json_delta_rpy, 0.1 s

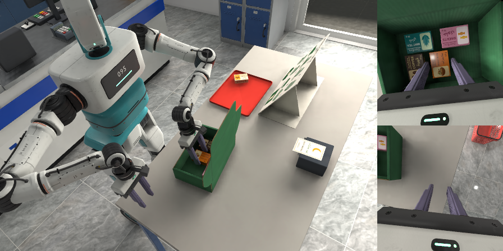R 376 -298 922, 18 0 -98, 0 -100 0, 40. L 435 16 809, 24 0 -97, 2 -100 0, 65. Base. Camera 814 -559 1818, -39 53 -75, 88 47 -12

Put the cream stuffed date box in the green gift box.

{"left": {"grip": 0.48}}
